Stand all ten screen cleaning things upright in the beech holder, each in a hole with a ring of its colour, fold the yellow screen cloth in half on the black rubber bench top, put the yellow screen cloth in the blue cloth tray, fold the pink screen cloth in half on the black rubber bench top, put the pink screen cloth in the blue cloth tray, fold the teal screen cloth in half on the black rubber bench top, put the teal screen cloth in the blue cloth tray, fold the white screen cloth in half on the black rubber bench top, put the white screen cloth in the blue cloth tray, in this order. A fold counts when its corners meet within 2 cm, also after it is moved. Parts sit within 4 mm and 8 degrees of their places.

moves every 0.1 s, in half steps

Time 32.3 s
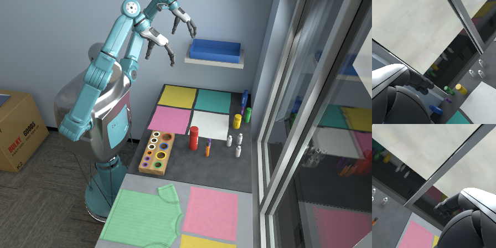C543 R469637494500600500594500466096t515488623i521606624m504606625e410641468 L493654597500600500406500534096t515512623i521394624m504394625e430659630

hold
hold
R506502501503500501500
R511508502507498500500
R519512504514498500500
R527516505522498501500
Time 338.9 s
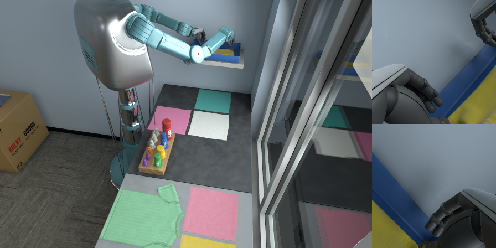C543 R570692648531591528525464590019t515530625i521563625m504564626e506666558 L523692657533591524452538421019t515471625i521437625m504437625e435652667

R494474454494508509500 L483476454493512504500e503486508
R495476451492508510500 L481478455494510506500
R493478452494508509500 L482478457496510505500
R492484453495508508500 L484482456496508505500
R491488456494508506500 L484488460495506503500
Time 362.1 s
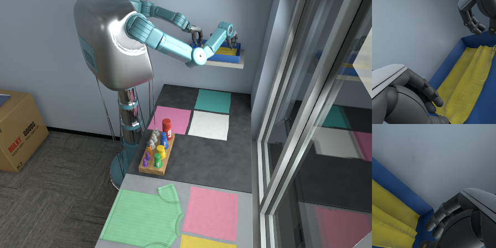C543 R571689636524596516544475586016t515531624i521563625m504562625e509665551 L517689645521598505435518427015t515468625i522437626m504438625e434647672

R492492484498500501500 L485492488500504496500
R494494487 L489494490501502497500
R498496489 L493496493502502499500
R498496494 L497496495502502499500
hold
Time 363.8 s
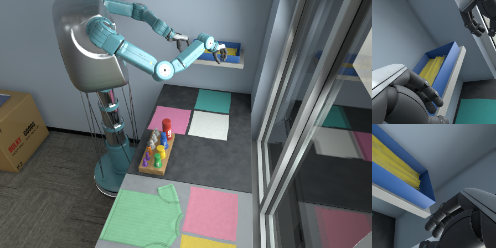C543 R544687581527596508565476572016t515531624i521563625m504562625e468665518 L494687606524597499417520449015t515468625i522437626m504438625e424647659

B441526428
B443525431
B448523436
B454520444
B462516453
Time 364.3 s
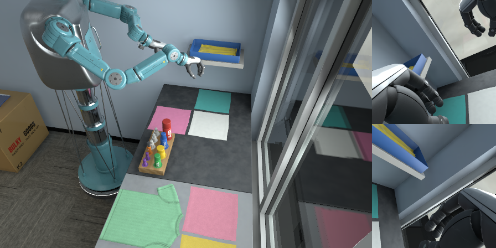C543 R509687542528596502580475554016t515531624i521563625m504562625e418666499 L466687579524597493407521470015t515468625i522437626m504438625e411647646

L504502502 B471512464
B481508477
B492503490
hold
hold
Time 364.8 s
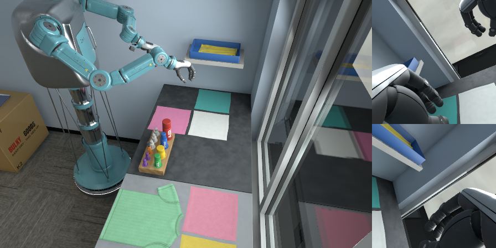C543 R499687535528596500583476549016t515531624i521563625m504562625e403666495 L458687573523597491405521476015t515468625i522437626m504438625e406647643

hold
hold
hold
hold
hold
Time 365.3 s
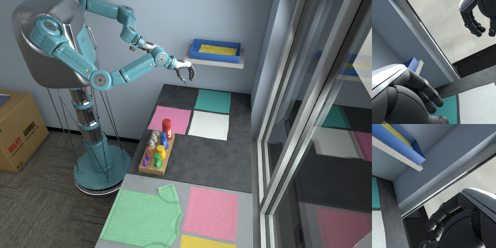C543 R500687535528596500583476549016t515531624i521563625m504562625e403665495 L459687573523597491405521476015t515468625i522437626m504438625e407647643

hold
hold
hold
Le491526496
Le480554491
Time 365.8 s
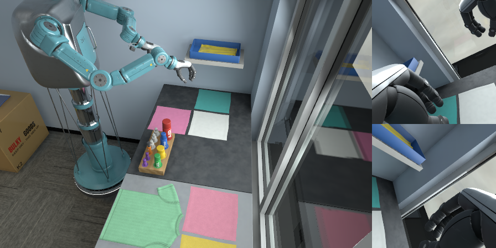C543 R500687534528596500584476549016t515531624i521563625m504562625e403665495 L459687573523597491405520476015t515468625i522437626m504438625e406649643

Le473568487
L500500500e469566482
Le466564476
Le463560471
Le464550473
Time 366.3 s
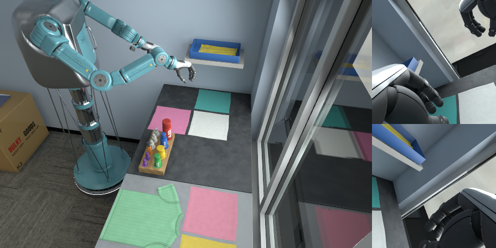C543 R500687534528596500584476549016t515531624i521563625m504562625e403666495 L459687573523597491405520476015t515468625i522437626m504438625e398666637

hold
hold
hold
R498502501t500497500i500503500m500503500 L501502502t500502500i500499500m500498500
R497504502500502500500t500491500i500509500m500509500 L502504503500502500500t500508500i500493500m500493500e505494508
R493510504501504502500 L504510507501504502500t500509500i500492500m500491500e508492516
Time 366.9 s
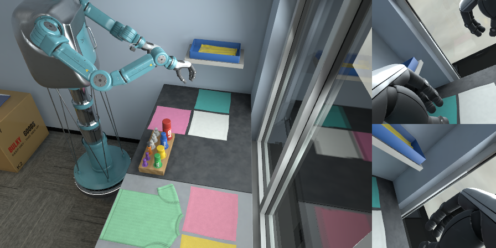C543 R499687534528596499584476549022t515528624i521565625m504565625e403666495 L459687573523597491405520476019t515470625i522436626m504436625e396668636

R490514511502506503500 L506512510501504502500e508492521
R487518513502508503500 L510520515502506503500
R485522514500510504500 L511522517502508503500
R480528517500512504500 L513528520502510503500
R477534519502514506500 L516532525502512503500
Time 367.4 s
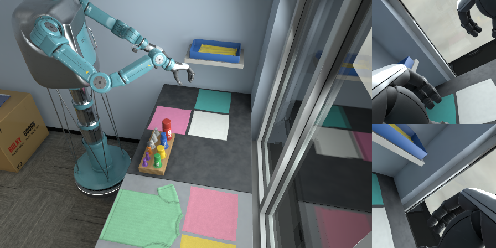C543 R495693538525597499588478542034t515522624i521571625m504571625e400670497 L461693577520598492403518483033t515477625i522429626m504429625e396668641

R472538523503516508500 L518538529503512505500
R469542526503520508500 L520544532504514507500
R468548528503522508500 L522548535504516507500
R465550531504522510500 L524550537506518506500
R463552531504522510500 L523552540506518506500
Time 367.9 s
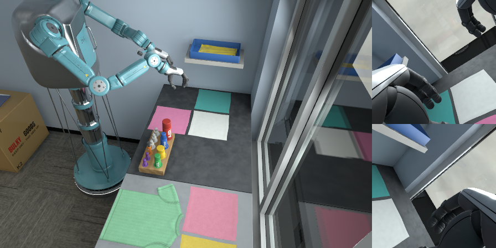C543 R487704544517599497596484525034t515522624i521571625m504571625e395678502 L466704586513599493401513497033t515477625i522429626m504428625e394669649

R463552531504522510500 L525554539504518507500e499494529
R463554531504522510500 L525552539504518507500
R464552530504524510500 L525550539504518507500
R466550529504522510500e484518527 L522548535504516507500
R469546529503520508500e491508513 L521544534504516507500
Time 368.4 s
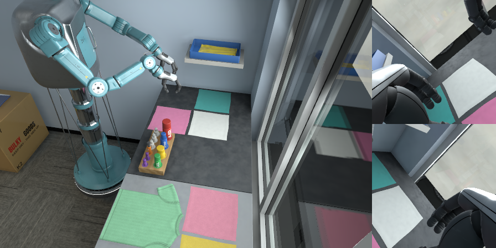C543 R477718552508600498600492504034t515522624i521571625m504571625e389684510 L472718596506600496401507513033t515477625i522429626m504428625e394668655

R472542523503518508500e495506510 L518540529505514504500
R475534520502516506500e496504509 L516536525505512504500
R478530518503512505500e499502506 L514530522502510503500
R484526515503510505500e499502506 L515524519502508503500
R486522511502508503500 L510520515502508503500
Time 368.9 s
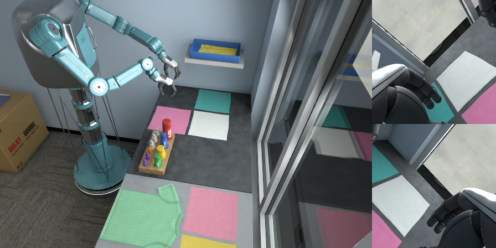C543 R470727557502600500600498491034t515522624i521571625m504571625e388685512 L476727603502600499403502524033t515477625i522429626m504428625e395667655

R489516509500508504500 L506516510501506502500
R492510505 L505512508
R495506503 L503508505500502500500
R497504502500500500500
hold
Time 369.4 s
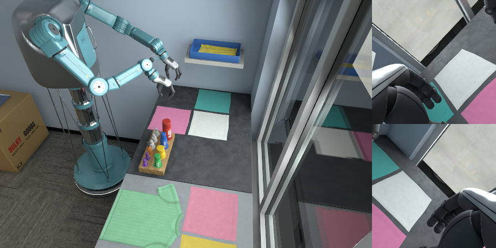C543 R468730559501600500599499487034t515522624i521571625m504571625e388686514 L477730605501600499404501527033t515477625i522429626m504428625e395667654

hold
hold
R500502500 L500502500
R500508500e497512507 L500510500e497514495
R500520500e493526511 L500520500e496532493
R500530500e491540513 L500532500501500502500e494544494
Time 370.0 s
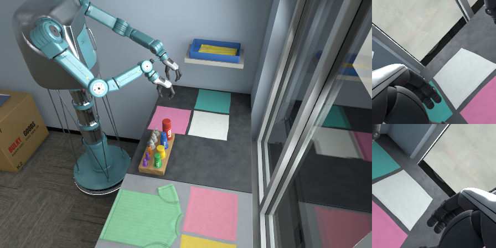C543 R468733559500600500599500487034t515522624i521571625m504571625e387689515 L477733605501600500404501527033t515477625i522429626m504428625e395670653

R500538500e493548511 L500540500e494552494
R500548500e493552511 L500548500e494558494
R502556499e491552513 L500554500e493560493
R500554500e493550511 L500554500e496556493
R500546500e495548508 L500548500e496552498
